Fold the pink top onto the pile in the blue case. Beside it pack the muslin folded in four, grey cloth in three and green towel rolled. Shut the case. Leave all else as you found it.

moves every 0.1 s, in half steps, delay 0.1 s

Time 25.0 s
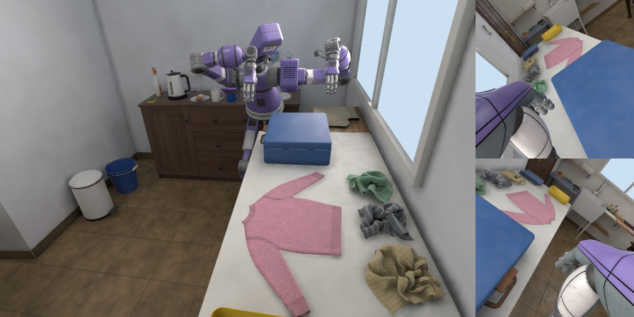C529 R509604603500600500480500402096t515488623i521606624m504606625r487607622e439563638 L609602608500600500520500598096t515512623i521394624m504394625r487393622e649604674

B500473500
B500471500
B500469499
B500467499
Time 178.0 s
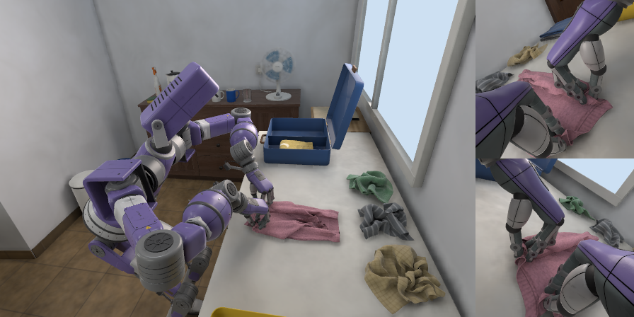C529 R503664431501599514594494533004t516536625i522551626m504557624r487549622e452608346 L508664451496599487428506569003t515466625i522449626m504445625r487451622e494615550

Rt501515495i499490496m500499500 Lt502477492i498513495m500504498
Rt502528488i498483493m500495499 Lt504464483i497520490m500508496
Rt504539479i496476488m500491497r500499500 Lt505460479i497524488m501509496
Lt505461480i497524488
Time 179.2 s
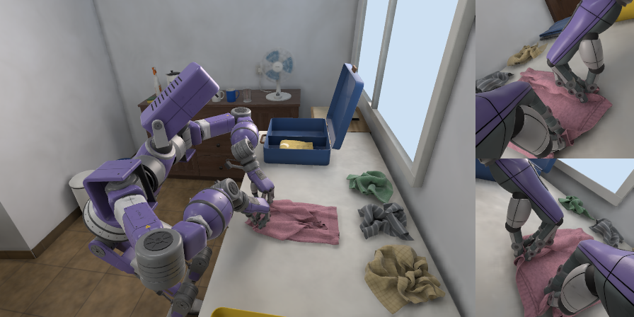C529 R505662430500599513594496533000t513541623i522550626m504554623r488547622e452607346 L509662451495599488429504570000t515463625i521448626m505448624r487453622e494614550

R531456493499498504500 L530458492503502503500
R534458492499498504500e508468509 L536458492501504503500e505470489
R537460490499498504500 L538460491501504503500
R541464490499498502500 L541464490503502503500
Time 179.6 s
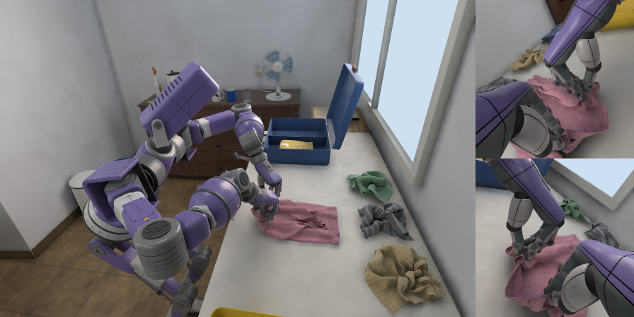C529 R512652428496599512594499535000t513542623i522550626m504554623r488547622e453600348 L517652449492599490430501572000t515463625i521448626m505448624r487453622e496607546

R543468488499496504500 L545468489503502503500
R548470488 L547470490504502501500
R548474488497498503500 L547474490502502501500
R550478488497498503500 L550478488501504503500
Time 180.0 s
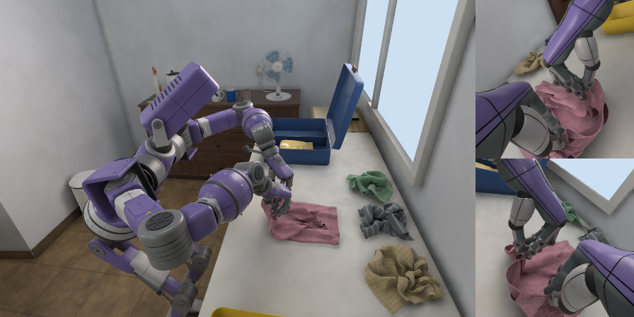C529 R520646426494599511593501537000t513542623i522550626m504555623r488547622e455598350 L525647447490599493431498573000t515463625i521448626m505448624r487453622e498605543

R543482488e516490516 L545484491501502503500
R523492493e508492509 L525492495
hold
R500500500500500500500
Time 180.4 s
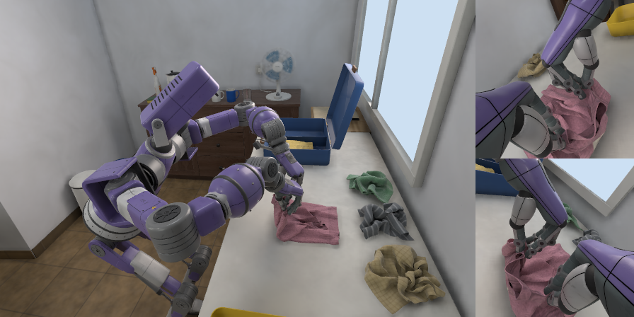C529 R527644424492599510593503538000t513542623i522550626m504555623r488547622e459596353 L532644445489599494432497573000t515463625i521448626m505448624r487453622e500604538

R500500500 L500500500
hold
hold
hold
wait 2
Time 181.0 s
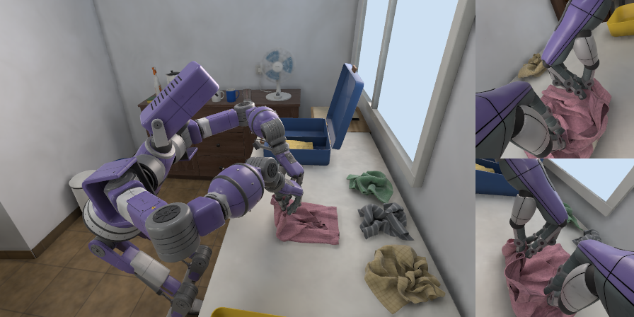C529 R527644424492599510593503538000t513542623i522550626m504555623r488547622e459596353 L532644445489599494432497573000t515463625i521448626m505448624r487453622e500604538

R520494496500498500500 L521494494502502501500
R542488492499496502500 L543488488504504501500
R554490489499496504500 L555490486506504502500e513488464
R552498489499496504500 L552498487
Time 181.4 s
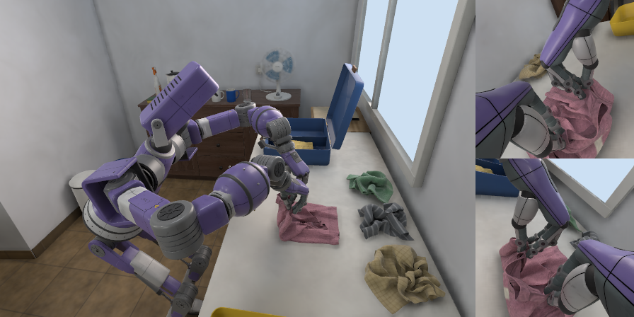C529 R534642423491599509592505540000t513542623i522550626m504555623r488547622e462597356 L539642444488599496434495575000t515463625i521448626m505448624r487453622e502603533

R550504488 L550502488504502501500
R548510488497498501500 L547510490503504503500
R546514487497498503500 L547514490
R545518489 L545518491501502503500
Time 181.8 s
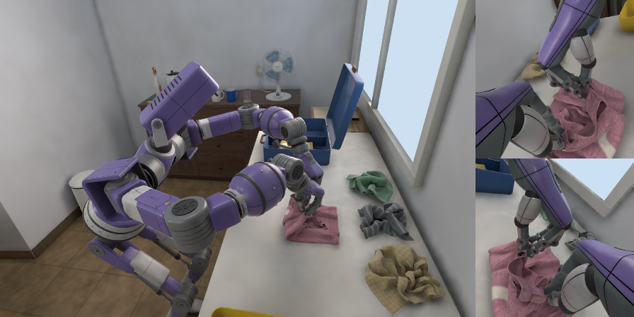C529 R544644420488599508591508541000t513542623i522550626m504555623r488547622e468599361 L549644441486599499435492576000t515463625i521448626m505448624r487453622e505604526

R543522490499498502500e526510529 L543522490502502501500
R538526491499496504500 L537526490504502501500
R534528492 L534530492504502501500
R531532493497498501500 L531532493503502503500
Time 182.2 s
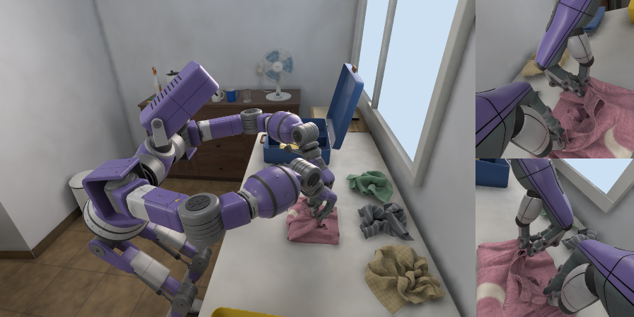C529 R552649418485599507590510543000t513542623i522550626m504555623r488547622e473602367 L557649440484599501437489577000t515463625i521448626m505448624r487453622e507606518

R527534494497498503500 L527534494501504503500
R523534495 L523534495502504501500
R514522496499498502500 L514522496
R505506497
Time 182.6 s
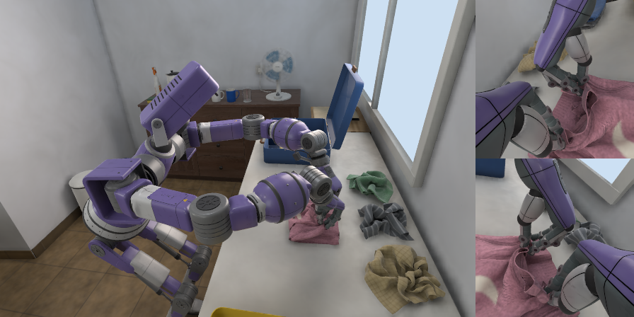C529 R557655417483598506589513544000t513542623i522550626m504555623r488547622e476606372 L562655439483598503439487578000t515463625i521448626m505448624r487453622e508610512

hold
hold
hold
hold
hold
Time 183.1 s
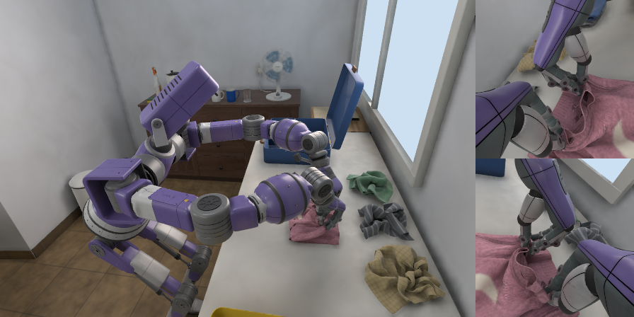C529 R557655417483598506589512544000t513542623i522550626m504555623r488547622e476606372 L562655439483599503439487578000t515463625i521448626m505448624r487453622e508610512

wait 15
R489488503501502498500 L491486503
R477474505501502496500 L479472506498498499500
R469466507501502496500 L470464508497498497500e495480536
R464468508501502496500e480474471 L465470510497498497500e491478543
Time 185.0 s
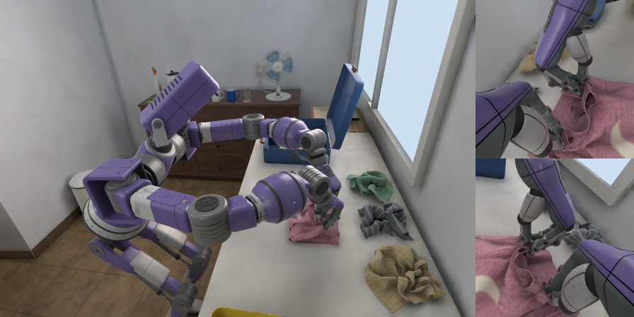C529 R555653417485599506589511544000t513542623i522550626m504555623r488547622e475604369 L560653439483599502438488578000t515463625i521448626m505448624r487453622e507609515

R462472509501502496500 L461472511496498499500
R457474510503502497500 L455474511496498499500
R451480510503502497500 L451478510496498499500
R448482511 L450484512496498499500
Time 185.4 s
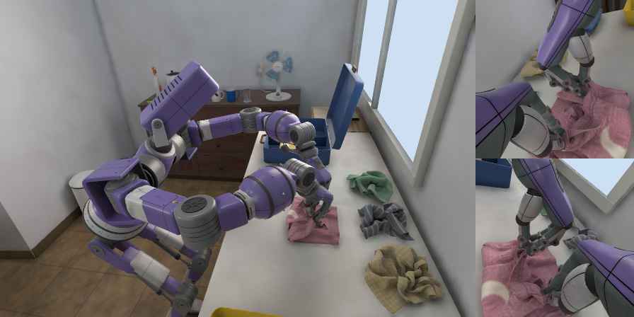C529 R547647419488599507590508543000t513542623i522550626m504555623r488547622e469600363 L552647441486599499437491577000t515463625i521448626m505448624r487453622e505605524

R446488512501502496500 L448488513496498499500
R443492514e469488471 L445490514499498497500
R441498513501502496500e467488471 L441496515499498497500
R441502513503502497500e470492474 L441500515496498499500e484494539
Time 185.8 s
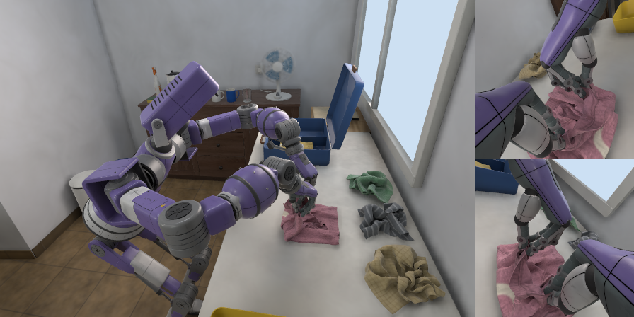C529 R534644422491599509591505541000t513542623i522550626m504555623r488547622e461597355 L540643444488599497435495576000t515463625i521448626m505448624r487453622e502604534

R440508513 L439506514496498499500e481494542
R441512513503500499500 L439510514496500499500
R443516514501502496500 L443516514496500499500
R444522512501502496500 L445522514498498499500
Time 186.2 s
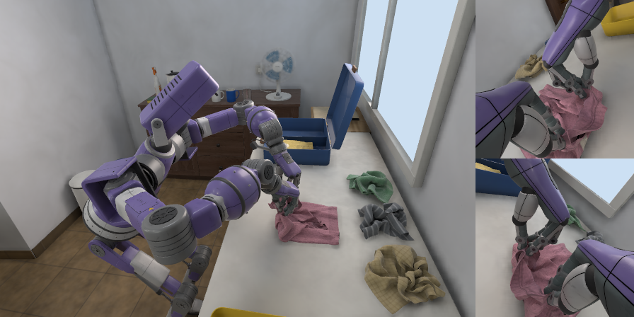C529 R522646425494599510591501540000t513542623i522550626m504555623r488547622e455597350 L527645447490599493434498575000t515463625i521448626m505448624r487453622e498604543

R446524512501502496500 L446524512499498497500
R448528511 L448528513497498497500
R451534510501502498500 L450532512
R455536509503502497500 L455534511498498499500
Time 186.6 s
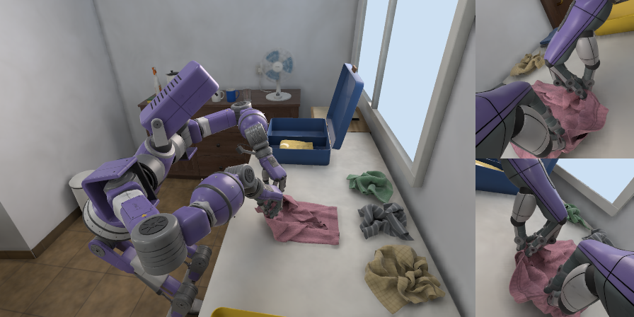C529 R512650427497599511592499539000t513542623i522550626m504555623r488547622e452599347 L517649449492599492433501574000t515463625i521448626m505448624r487453622e496606547

R457538510503502497500 L459538510496498499500
R462540507501502496500e490520493 L463540510e490516520
R469540507501502496500e495518496 L468538509497500497500
R473538506 L473536506497498497500
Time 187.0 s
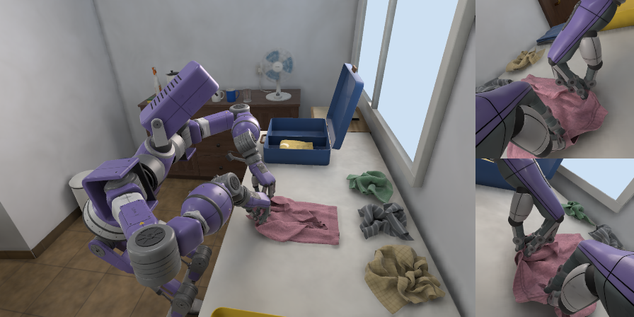C529 R503658429500599512593496538000t513542623i522550626m504555623r488547622e449604345 L509657451493599489432503574000t515463625i521448626m505448624r487453622e493610551

R484522503501500498500 L484522503
L496508501
R500502500
hold
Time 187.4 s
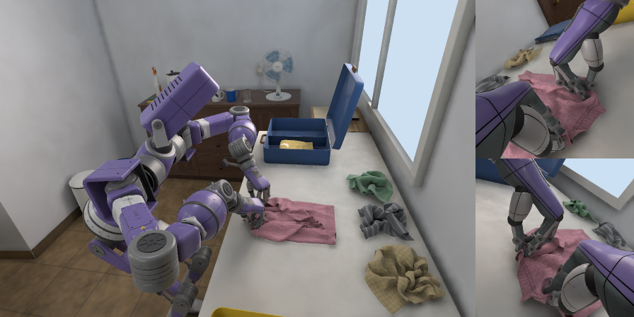C529 R500663430501599513593494537000t513542623i522550626m504555623r488547622e449607344 L505662452494599487432505573000t515463625i521448626m505448624r487453622e492613552

R500500500t507533482i496477488 Lt505463481
R498500499t505522489i497487494m500499499r499505500 L497502501t503474488i498515493m499501498r500495500
R497500497t503500498i499505499m500508501r499513500 L497502503t501495497i499497499m499491501r500487501
R497500497t503484501i500516501m500513502r500516500 L496502505t500511500i501485500m499486501r499479500
R497500497t506481502i502518500m500512502r500517500 L498502506t501515500i502484499m500485501r500484500
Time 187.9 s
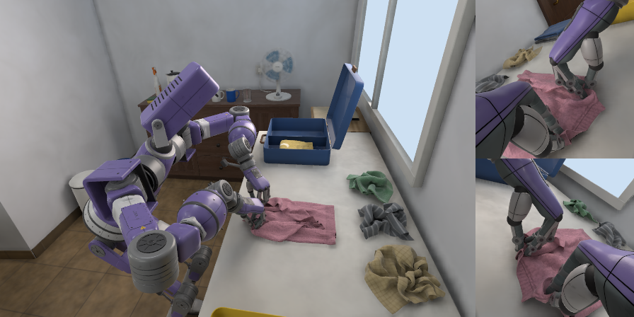C529 R499663429501599513593494537000t511542622i520554625m504560624r487556622e448607344 L504662452494599488432505573003t514462624i520445626m504442624r487444622e492613553

R496500499502500501500t503483502i501515499r501509500 L498502506501500498500t500515501i501486499m500490501r501490499
R494502498t501493500i500506499r500506500 L496502505t500506500i500494499m500496500
R495502496t500499500i500501500r500502500 L497502503i500499500
R495500496 L497502503
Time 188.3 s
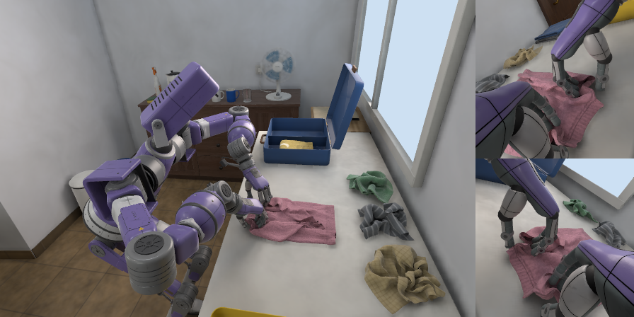C529 R498663429501599514593494537031t516524624i521570625m504570625r488569622e447607343 L504663454495599488432506573031t515476624i521430625m504430625r488430621e491614553

L496502505500502500500
R496500499 L496502505
hold
R498500499499500502500
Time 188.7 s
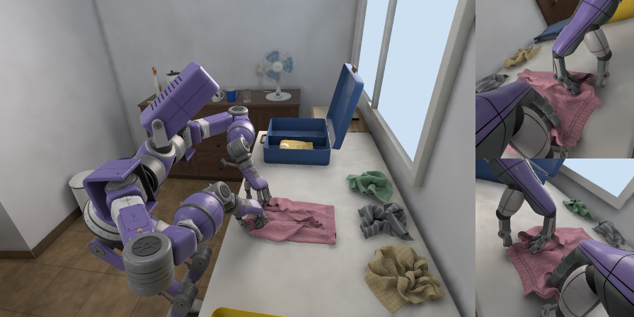C529 R497663429501599514593494537030t516524624i521569625m504570625r487570622e446607343 L503663454495599488432506574031t515476624i521430625m504430625r488430621e491614554

hold
hold
hold
R497480497t499497500i500503500m500503500r500503500 L497480503t500503500i500497500m500497500r500497500
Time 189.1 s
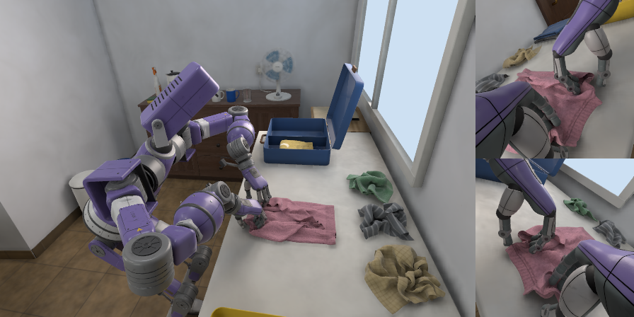C529 R497663429500599514593495537030t516524624i521569625m504570625r487570622e446607343 L503663454495599488432506573031t515476624i521430625m504430625r488430621e491614554

R494456494 L496456507
R491436489498498499500 L498436512t500502500i500498500
R493428483496498501500t500499500 L503428518504500501500e489456509
R495426477492498504500 L513426525510500503500e489450507
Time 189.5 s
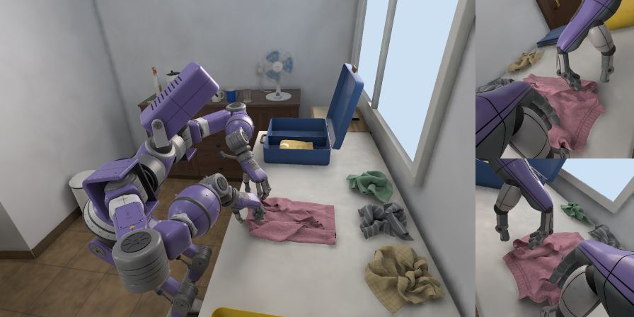C529 R496652426500599512592495538036t515522624i521572625m504573625r487573622e443601341 L503652457495599489432505573036t515479624i521428625m504428625r488427621e489608556

R496430472489500509500 L525428529514500502500
R497438468488500511500 L534438534514500502500
R498444466489498509500 L541444538514500502500
R499450464489498507500 L548450542513500504500
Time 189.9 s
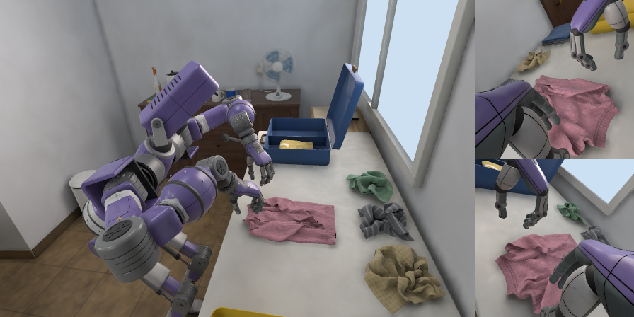C529 R495638419494600505592503539036t515522624i521572625m504573625r487573622e439593341 L509638464493600498432497573036t515479624i521428625m504428625r488427621e487600558

R499456462489500507500 L552456541513500504500
R502464461489500507500 L558464543512502502500
R502470461489500507500e492498498 L558470543512502502500
R502478465492500506500 L549480538510500501500
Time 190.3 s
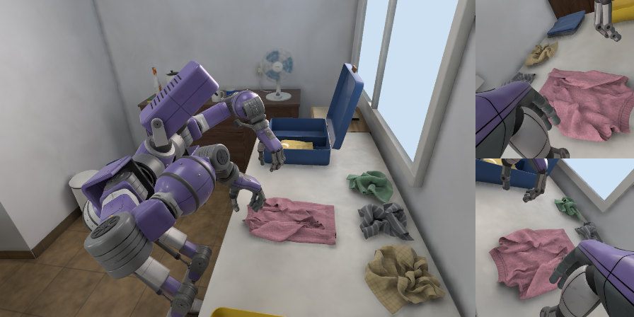C529 R495631412490599498592510539036t515522624i521572625m504573625r487573622e437591341 L519631472491599506433490574036t515479624i521428625m504428625r488427621e486598558

R502486473494500505500 L538486526506500500500
R502492486 L522492515e498492499
L507498504502500501500
R500500500
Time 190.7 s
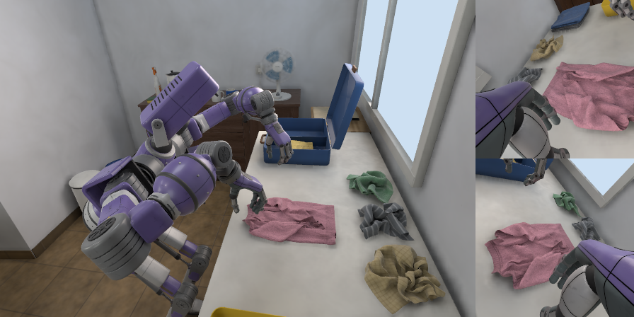C529 R495628407487599495591514538036t515522624i521572625m504573625r487573622e436591340 L526628478490599510433486573036t515479624i521428625m504428625r488427621e486597557

hold
hold
hold
R525502495500504500500 L495500494499498497500
R552502489501508498500 L488502484499494497500
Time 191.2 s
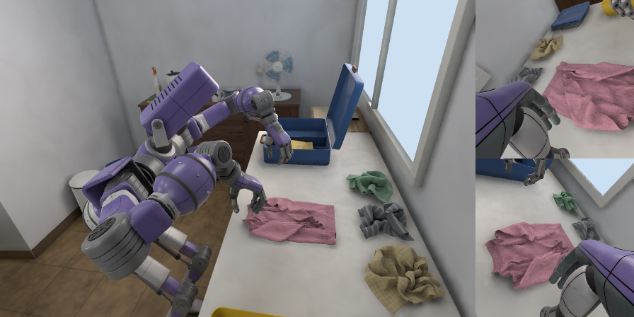C529 R495628407487599495592514538036t515522624i521572625m504573625r487573622e436591341 L526628477490599510433486573036t515479624i521428625m504428625r488427621e486597557

R574506485501510496500 L483504474497492497500
R585510483502512494500 L481504467497492497500
R591512482502514494500e543502522 L479506460497490497500
R593516483500516494500e545500524 L477510453497490497500
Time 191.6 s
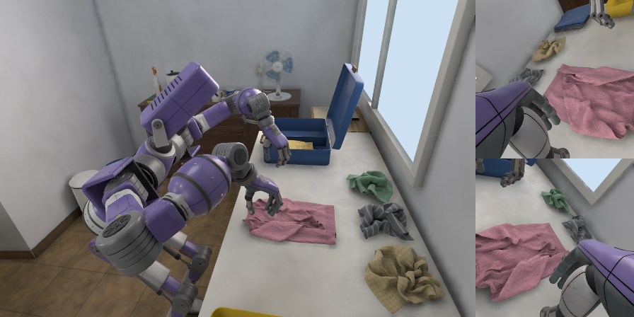C529 R511629404489599497595511531036t515522624i521572625m504573625r487573622e444592344 L522629472492599508429489569036t515479624i521428625m504428625r488427621e488596554

R593518485500518494500e544498526 L474514448497490495500
R590522486502518494500 L476516442495488494500
R589526490502520492500 L478518430495486494500
R586530493500520492500 L478522422495484496500e535482434
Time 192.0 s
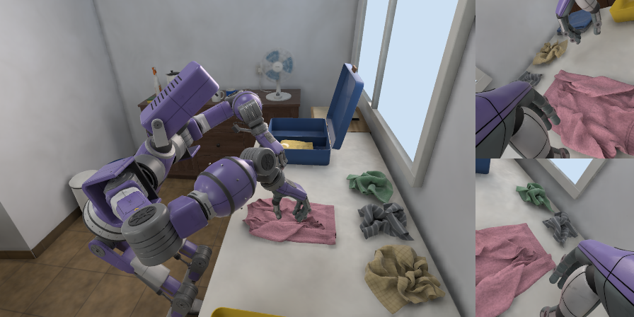C529 R528633402492600498598508520036t515522624i521572625m504573625r487573622e452592348 L518631462495600505424493564036t515479624i521428625m504428625r488427621e492594549

R580534500500520494500 L477526413497484497500
R568534509500518494500 L479526414497484497500
R562536515500518494500 L479532412497484495500
R553540517500516494500 L482536417497484495500
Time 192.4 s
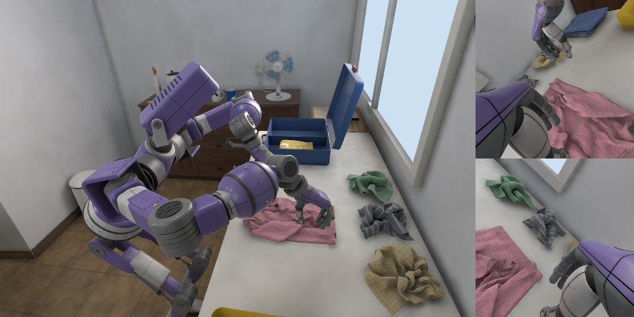C529 R546640402496600500600504505036t515522624i521572625m504573625r487573622e464596358 L513637442497600502416497554036t515479624i521428625m504427625r488427621e502591528

R547544519500516494500e534512534 L481540419497484497500e522504402
R539548516500516494500 L482546423497484497500e515506404
R529558515499514496500 L484558430499486497500
R518566510499510497500 L487568441499488497500
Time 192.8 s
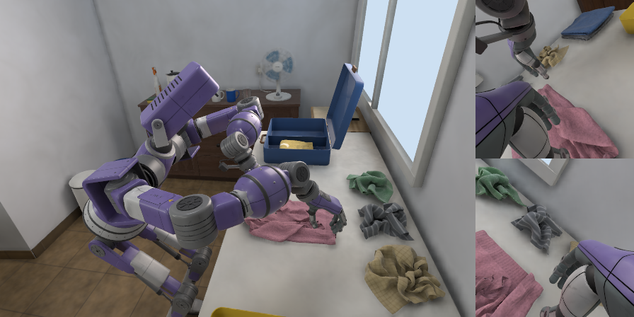C529 R555648405499600500600501495036t515522624i521572625m504573625r487573622e469598363 L510645427499600501411499545036t515479624i521428625m504427625r488427621e505592512

R510562507 L492566460499490497500
R503546503 L495552477
R499526502 L497528491498498499500
R500508500 L499510497
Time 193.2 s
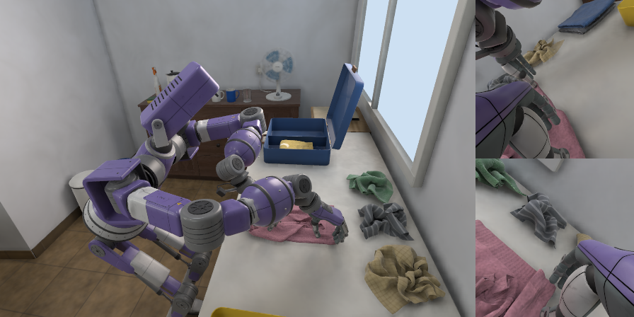C529 R557660407500600499600500491036t515522624i521572625m504573625r487573622e472604365 L508657418501600500408501539036t515479624i521428625m504427625r488427621e507599500

hold
hold
R502504501500504500500 L500506500
R502506501500506500500 L499512497
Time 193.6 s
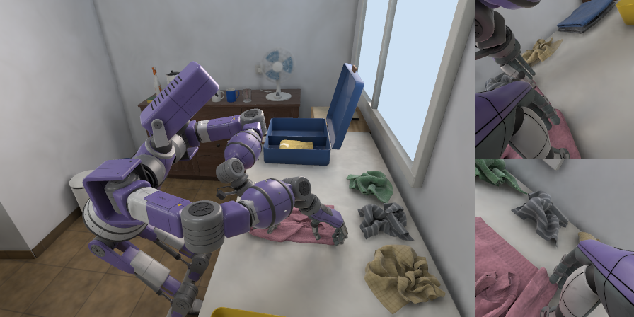C529 R558661407500600500600500490036t515522624i521572625m504573625r487573622e472605365 L508659418501600500408501538036t515479624i521428625m504427625r488427621e507600499

R504510501500508500500 L499518497
R504510501503510499500 L497520497
R502510501503510499500 L497518497502498501500e499500489
R502508501500508500500 L499514497e500500494
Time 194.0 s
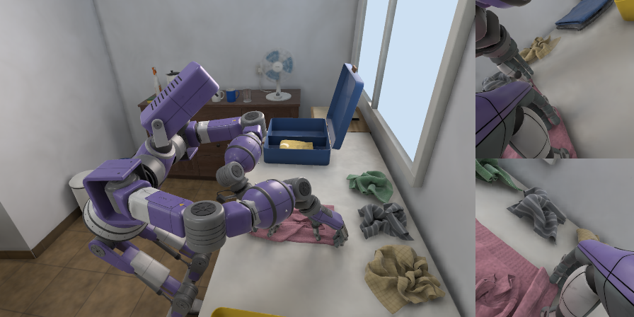C529 R558664407501600501599499483036t515522624i521572625m504573625r487573622e473606366 L507663417501600500407500538036t515479624i521428625m504427625r488427621e507602498

L501506498500500500500
hold
hold
hold
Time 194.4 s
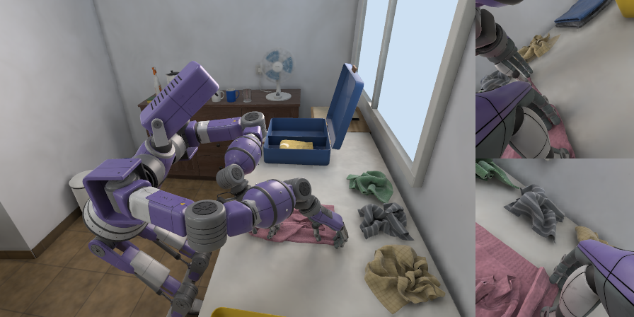C529 R558664407500600500598500481036t515522624i521572625m504573625r487573622e473606367 L507664417501600500407500538036t515479624i521428625m504428625r488427621e507602498

hold
R499502502 L500502500
hold
R500504500 L500504500
L500504500
L500504500
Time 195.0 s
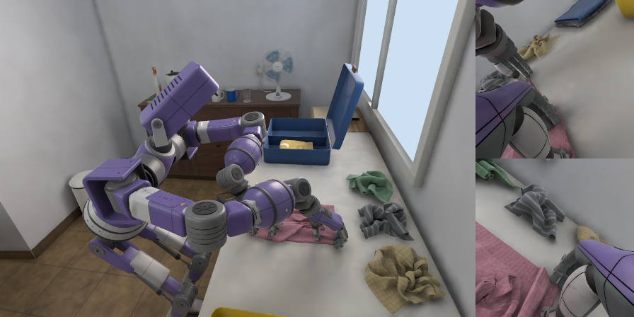C529 R558665407501600500598499482036t515522624i521572625m504573625r487573622e473606367 L507664417501600500407500538036t515479624i521428625m504428625r488427621e507603498

R500502500
Lm500500501
hold
Lt500500501
R499502496 L497504495
R499504489 L495504490
R497504482 L495504484
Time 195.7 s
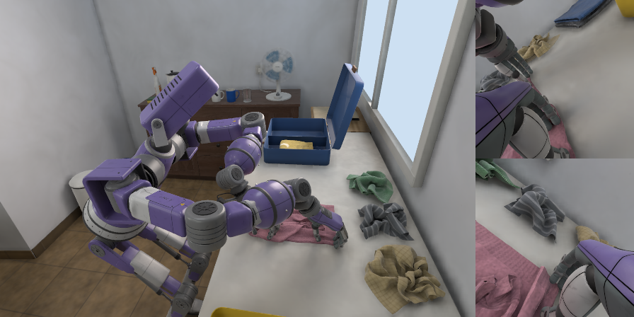C529 R558665407501600500598499482036t515522624i521572625m504573625r487573622e473607366 L507664416501600500407501538035t514478625i521428625m504428625r488427621e507603497

R496504478 L493504481t501501500
R496504478 L492504479
R498504479 L491504481m501499501
R498506480t500499500 L491504481
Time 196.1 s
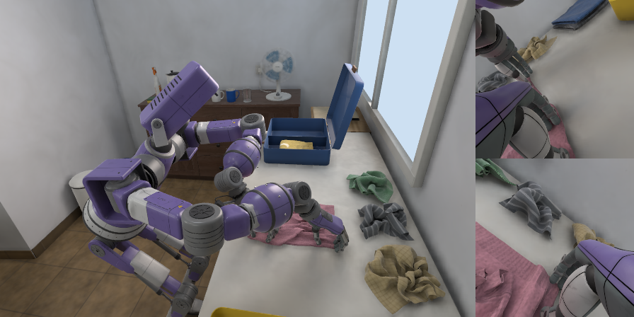C529 R558665403501600500598499482036t515522624i521572625m504573625r487573622e471607364 L506664413501600500408501538036t514479625i521428625m504428625r488427621e506603493

R496506478 L491504481
R498506480 L493506483m500499500
R498506485 L494506486
Lt501500499
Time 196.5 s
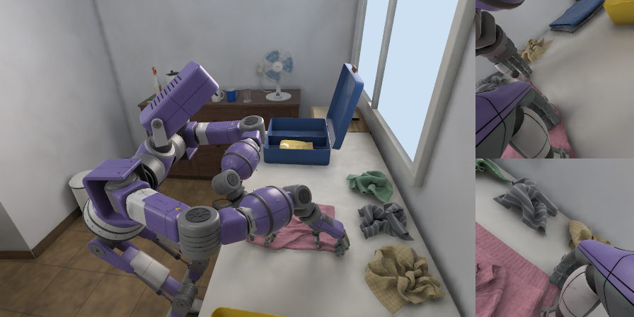C529 R557665399501600500598499482037t516521624i521572625m504573625r487573622e469607362 L504664409501600500407501538036t515479625i521428625m504428625r488427621e506604489

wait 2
Rt499500501 Lm499499500
hold
Lt501501500r500501500
Lt501496500i500502500m500501500r500505500
Lt501492499i500505499m500503500
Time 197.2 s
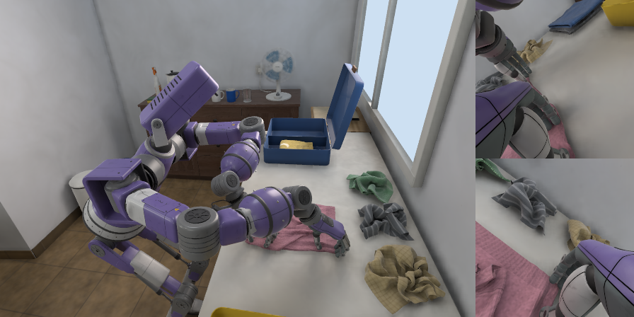C529 R557665399501600500598500482036t516521625i521572625m504573625r487573622e469607362 L504664408501600500407501538036t515479624i521428625m504428625r488428621e506604489

Rt498500500i500501501 Lt501488498i500507499m501504499
R501506496499500502500t498500499 L500506500t500492499r500503500
R501508496 L500508500t500498500i500502500m500502500r500503500
R501508496499500502500i500501500 Lt500502501r500503500
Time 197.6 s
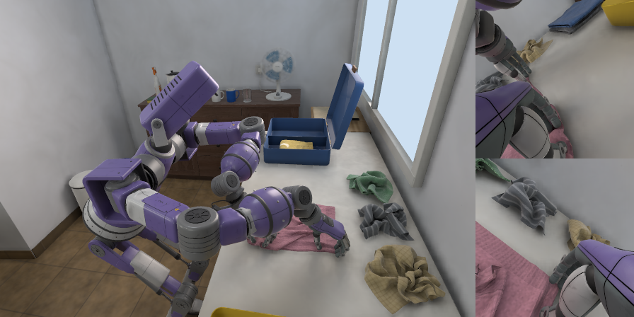C529 R557665399500600500598500482036t514521625i521572626m504573625r487573622e470607362 L504665408501600500407501538021t516468622i521434624m504431624r488433621e506604489

Lt500503501m500501501r500503500
Lt500504501i500499501m500501501
Ri500502500
R499508497t501500500 Lr500501500
Lm500501501
Lt500503501
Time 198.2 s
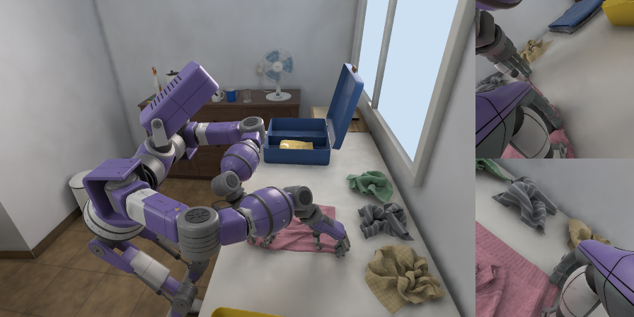C529 R557665399500600500598500482037t514521624i521572625m504573625r487573622e470607362 L504665408501600500407501538023t516471623i521434625m504432625r488437621e506604489

R499508497t501505500i500496500m500495500r500494500 L500508500t500494499i500504499m500503500r500501500
R496508499i500495500 L504508499t501482495i499511497m500507498
R494508500m500495500r500494500 L507508498t503470488i499517494m500510497
R492508500t500504500i500495500m500495500r500494500 L509508497t503473488i499516494m500510497r500502500
R492508500t500504500i500495500m500495500r500494500 L509506497i500514495m500508498r500503500
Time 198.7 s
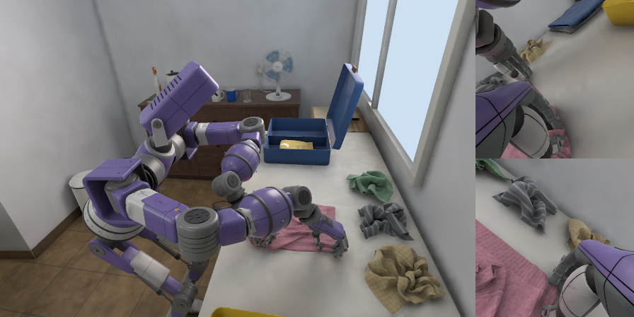C529 R556665399500600500598500482028t515525624i521568625m504567625r487566622e469607361 L505665408501600500408501538001t516457620i521442623m504439623r488438621e506604489

R491508501t500504500i500495500m500495500r500494500 L509506497t503481491
R491510501t500504500i500495500m500495500r500494500 L509506497t503480490i499515494m501507498r500503500
R491508501t500504500i500495500m500495500r500494500 L510508495t502479489i498516494m501508498r500503500
R492510500t500504500i500495500m500495500r500494500 L510508495t503478489i499517494
